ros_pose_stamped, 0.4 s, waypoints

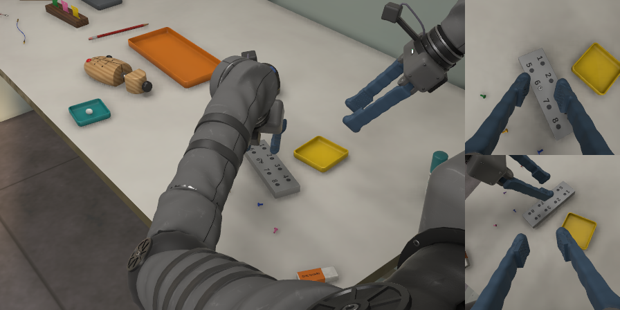R 531 -253 160, 50 45 -74, 67 -74 0, 40. L 664 -152 69, 40 -43 -81, -73 -68 -1, 36. Camera -71 410 726, 67 -45 -59, -58 -81 -3
right_pose: {position: {x: 0.5315, y: -0.2533, z: 0.1601}, orientation: {x: -0.870, y: -0.336, z: -0.336, w: 0.129}}
right_gripper: {position: 0.0400}
left_pose: {position: {x: 0.6641, y: -0.1517, z: 0.0691}, orientation: {x: 0.871, y: -0.381, z: 0.286, w: 0.122}}
left_gripper: {position: 0.0358}

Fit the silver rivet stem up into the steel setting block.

right_pose: {position: {x: 0.5314, y: -0.2533, z: 0.1602}, orientation: {x: -0.871, y: -0.336, z: -0.336, w: 0.128}}
left_pose: {position: {x: 0.6380, y: -0.1226, z: 0.1063}, orientation: {x: 0.862, y: -0.376, z: 0.311, w: 0.137}}
left_gripper: {position: 0.0400}
